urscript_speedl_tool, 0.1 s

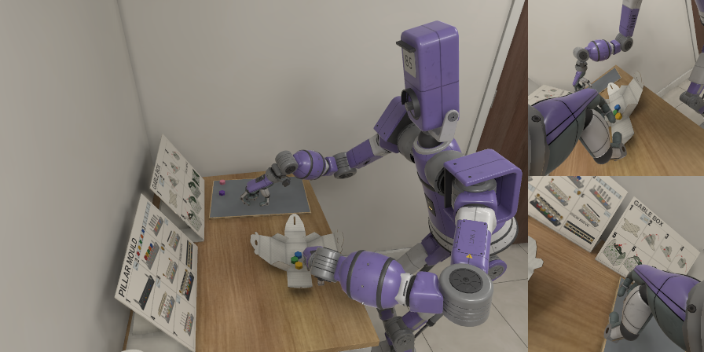R -60 870 1143, -11 99 0, -99 -11 -2, 20, tips 17 23 106, 17 72 108, 6 43 74, -10 40 66. L 134 831 753, -1 99 14, 9 14 -99, 10, tips 18 -29 106, 18 -65 108, 6 -43 74, -10 -40 66. Base. Camera 948, -2 54 84, 100 3 0

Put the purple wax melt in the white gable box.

speedl(in_tool([0.000, 0.000, 0.000, 0.00, 0.00, 0.00]), a=5) # right
rq_move(203) # right
set_thumb([0.000, 0.000, 0.000]) # right
set_index([0.000, 0.000, 0.000]) # right
set_middle([0.000, 0.000, 0.000]) # right
set_ring([0.000, 0.000, 0.000]) # right
speedl(in_tool([0.009, 0.054, -0.007, 0.00, 0.00, 0.00]), a=5) # left
rq_move(227) # left
set_thumb([0.000, 0.000, 0.000]) # left
set_index([0.000, 0.000, 0.000]) # left
set_middle([0.000, 0.000, 0.000]) # left
set_ring([0.000, 0.000, 0.000]) # left
set_base([0.009, -0.047, 0.00])
